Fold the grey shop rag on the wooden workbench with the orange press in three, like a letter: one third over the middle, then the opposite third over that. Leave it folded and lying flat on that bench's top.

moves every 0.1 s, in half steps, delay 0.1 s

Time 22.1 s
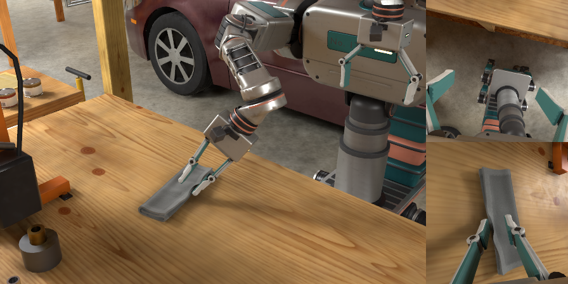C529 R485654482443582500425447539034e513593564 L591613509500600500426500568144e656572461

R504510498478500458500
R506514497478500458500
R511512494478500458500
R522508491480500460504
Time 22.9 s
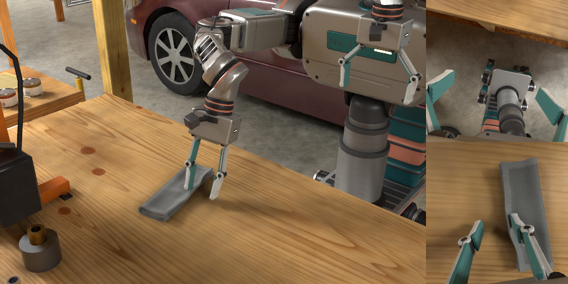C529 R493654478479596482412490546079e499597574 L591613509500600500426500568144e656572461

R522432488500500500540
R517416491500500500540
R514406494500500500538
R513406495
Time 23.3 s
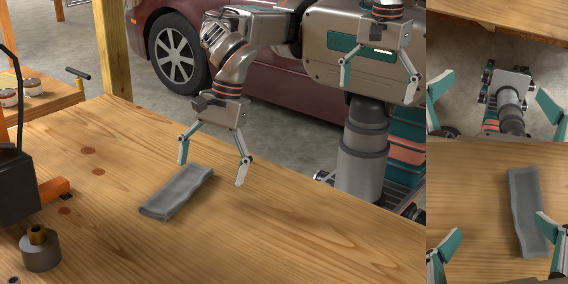C529 R496640477479596482412490546144e504589572 L591613509500600500426500568144e656572461

R508418497
R506434497
R501458499
hold
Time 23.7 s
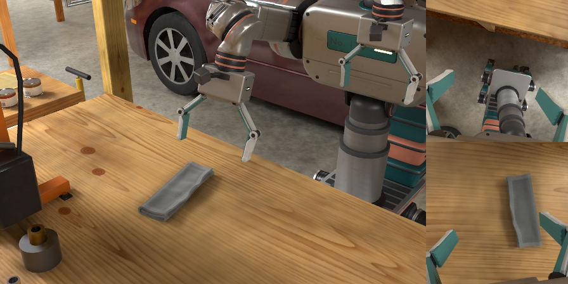C529 R497628476479596482412490546144e508581571 L591613509500600500426500568144e656572461

hold
hold
hold
hold
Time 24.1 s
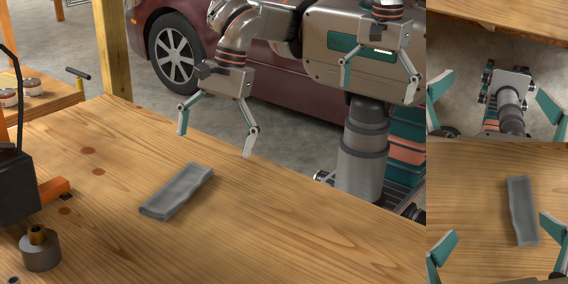C529 R497627476479596482412490546144e508581571 L591613509500600500426500568144e656572461

hold
hold
hold
hold
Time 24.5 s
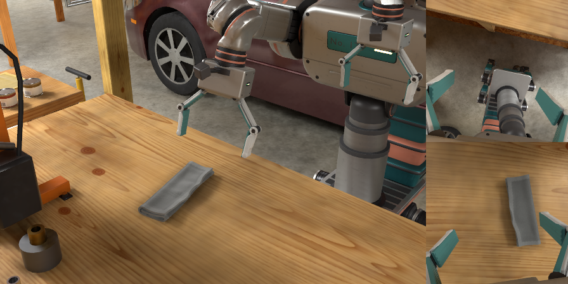C529 R497627476479596482412490546144e508581571 L591613509500600500426500568144e656572461

done
